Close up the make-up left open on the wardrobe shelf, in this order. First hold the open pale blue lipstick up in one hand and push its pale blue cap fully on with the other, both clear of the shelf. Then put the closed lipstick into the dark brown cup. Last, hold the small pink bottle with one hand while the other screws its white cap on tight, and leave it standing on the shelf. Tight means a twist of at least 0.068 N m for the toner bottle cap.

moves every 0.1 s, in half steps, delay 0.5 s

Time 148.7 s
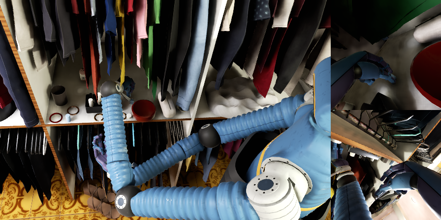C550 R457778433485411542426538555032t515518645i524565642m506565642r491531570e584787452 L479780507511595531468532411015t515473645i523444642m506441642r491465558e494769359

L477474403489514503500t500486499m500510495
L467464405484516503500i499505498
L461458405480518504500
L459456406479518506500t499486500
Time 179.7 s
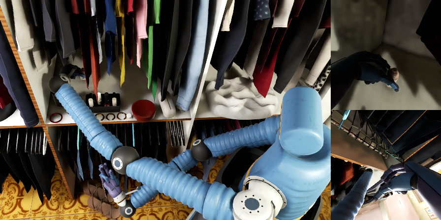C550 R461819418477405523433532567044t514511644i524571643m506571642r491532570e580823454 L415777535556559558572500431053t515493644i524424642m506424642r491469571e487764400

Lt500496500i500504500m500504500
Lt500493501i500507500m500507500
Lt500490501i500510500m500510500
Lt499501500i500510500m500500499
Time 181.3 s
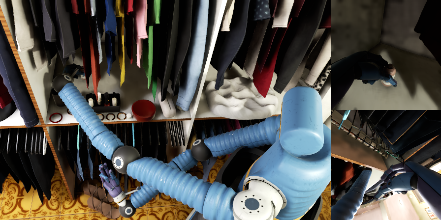C550 R461819418477405523433532567044t514511644i524571643m506571642r491532570e580823454 L417779538556559559572500431036t515481645i524430642m506429642r491467563e487764400

L495478476503504497500
L494470460507508496500r500499499
L497464436507508496500
L502460416507506496500
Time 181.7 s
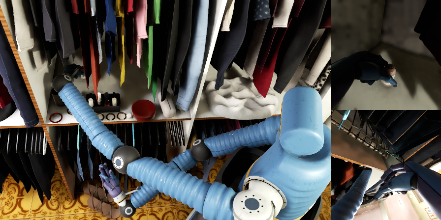C550 R461819418477405523433532567048t514510644i524573643m506573642r491532570e580823454 L417779537556559558572500431036t515481645i524431642m506429642r491466560e487764400

L511462398
L519462390502500499500
L524462386498496501500
L528462385498496499500e479538383
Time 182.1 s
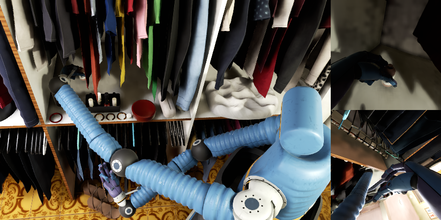C550 R461819418477405523433532567056t515506644i524577643m506577642r491532570e580823454 L416775531559556558570501428036t515481645i524431642m506429643r491465558e485765397

L530462384496496499500
L530464384496494501500
L533472388496492501500
L536484393498488501500
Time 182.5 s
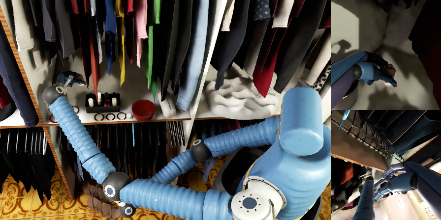C550 R461819418477405523433532567056t515506644i524577643m506577642r491532570e581823454 L418768510560554559569502428036t515481645i524431642m506429643r491465558e480777377

L543500399498482501500
L550518403498474501500
L558540409498468501500
L564554416500464500500
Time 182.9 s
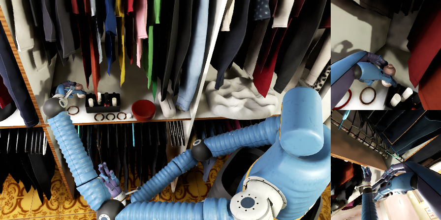C550 R461819418477405523433532567056t515506644i524577643m506577642r491532570e581823454 L424761486556556561573501432036t515481645i524431642m506429643r491465558e477784351

L565560418500466500500
L562562416500472500500
L555560412500478500500
L552560409498484501500e556510383
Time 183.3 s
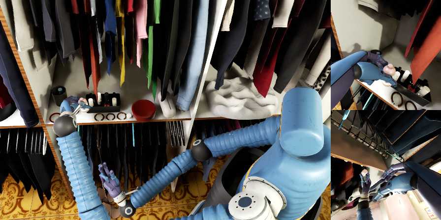C550 R461819418477405523433532567056t515506644i524577643m506577642r491532570e581823454 L433763465545558568583501445036t515481645i524431642m506429643r491465558e480791324

L547560406498488499500e556496381
L545558409498488499500e559490386
L544560418498490499500
L541556429498492499500
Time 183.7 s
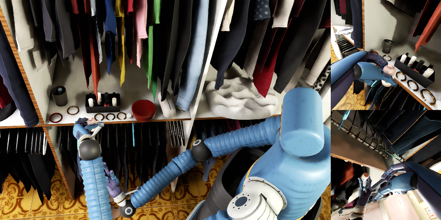C550 R461819418477405523433532567056t515506644i524577643m506577642r491532570e581823454 L445777448527558577594501466036t515481645i524431642m506429643r491465558e490799298

L534552446
L529540464500498500500
L519528480500498500500
L512516492
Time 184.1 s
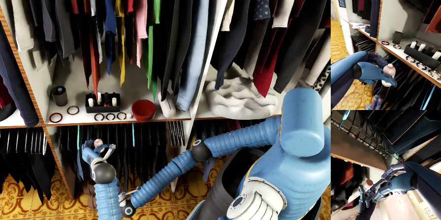C550 R461819418477405523433532567056t515506644i524577643m506577642r491532570e581823454 L454790428519558579597501476036t515481645i524431642m506429643r491465558e503800274

L506506498
L504500501
hold
L502496501
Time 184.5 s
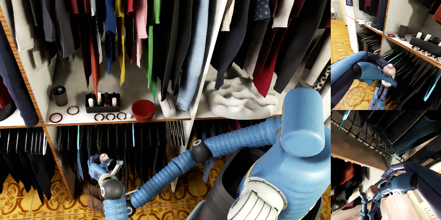C550 R461819418477405523433532567056t515506644i524577643m506577642r491532570e581823454 L460800418517559579598500479036t515481645i524431642m506429643r491465558e514799259

hold
hold
hold
L502496501
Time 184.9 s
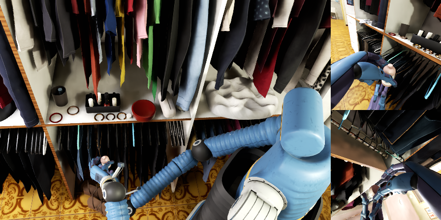C550 R461819418477405523433532567056t515506644i524577643m506577642r491532570e581823454 L461802418516559579598500480036t515481645i524431642m506429643r491465558e516800258

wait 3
Rt500501500m500499500 L504502501499500504500t501482500m500514495
L506508500498500509500t501481500
L506516500498500515500
L508522500499500517500i498514496
L508528500500500515500m500515494
Rt499500500i500499500m500499500 L504526501501500510500
Rt499501500i500498500 L502518501
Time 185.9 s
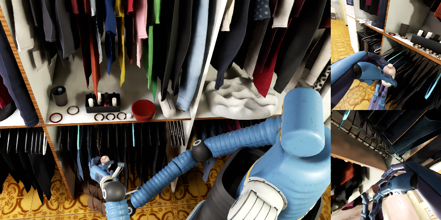C550 R461819418477405523433532567056t515506644i524577643m506577642r491532570e581823454 L461803418516559579598501480036t515481645i524431642m506429643r491465558e516800258

L502510501
hold
hold
Rt500502500i500497499m500498499
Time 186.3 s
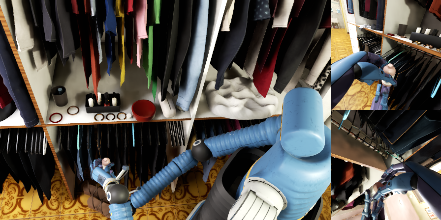C550 R461819418477405523433532567055t515507644i524577643m506576642r491532570e581823454 L462808418510561579597511479034t516479646i524430643m507429643r491465558e520805258

Rt500505501i500494500m500494500
Rt500508501i500491500m500491500
Rt500510500i500490500m500490500
Rt500510500i500498500m500495500
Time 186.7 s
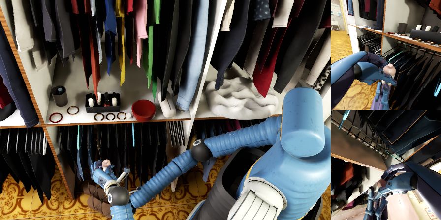C550 R461819418477405523433532567052t515508644i524575643m506575642r491532570e581823454 L462811418508561579597513480034t516479646i524430643m507429643r491465558e522807258

Rt500503500i499497499m500498499
Rt501510501i498492497m500494497r500500497
Rt501520501i498486496m500489495r500500496
Rt501523501i498486496m500488495
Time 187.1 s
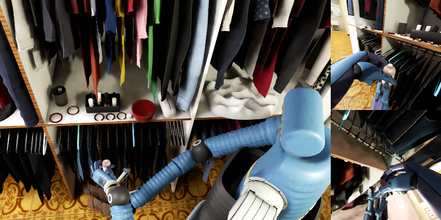C550 R461819418477405523433532567040t515514645i524568643m506568642r491532570e581823454 L462811418508561579597513480034t516479646i524430643m507429643r491465558e522807258

Rt501524500i498485496m500487495r500501496
Rm500486495r500501496
Ri498484495
Rr500501497
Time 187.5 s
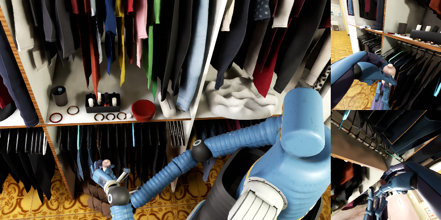C550 R461819418477405523433532567036t515516645i524567642m506567642r491532569e581823454 L462811418508561579597513480034t515479646i524431643m507429643r491465558e522807258

hold
Ri497485495r500501497 Lt501492500i499507499m500507498
Lt501500500i500500501m500501500
Rr500501497 Lt500501500i500499500m500499500
